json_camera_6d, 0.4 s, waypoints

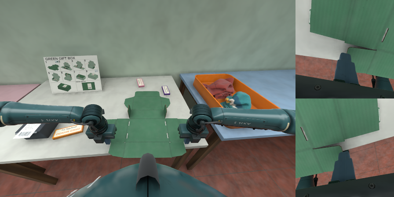R 196 214 495, 1 75 66, 100 -1 -1, 0. L -199 215 494, 0 75 66, 100 0 1, 0. Base. Head 0 41. Camera 540, 0 -75 -66
{"right": {"position": [0.196, 0.214, 0.495], "rotation": [0.001, -0.663, 0.749, 1.000, -0.006, -0.007], "gripper": 0.000}, "left": {"position": [-0.199, 0.215, 0.494], "rotation": [-0.008, -0.661, 0.750, 1.000, -0.005, 0.006], "gripper": 0.000}, "base": [0.000, 0.000, 0.000], "head": [0.001, 0.720]}

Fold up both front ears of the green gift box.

{"right": {"position": [0.201, 0.243, 0.521], "rotation": [0.002, -0.663, 0.748, 1.000, 0.003, 0.000], "gripper": 0.000}, "left": {"position": [-0.204, 0.245, 0.520], "rotation": [-0.008, -0.661, 0.750, 1.000, -0.012, 0.000], "gripper": 0.000}, "base": [0.000, 0.000, 0.000], "head": [0.000, 0.720]}
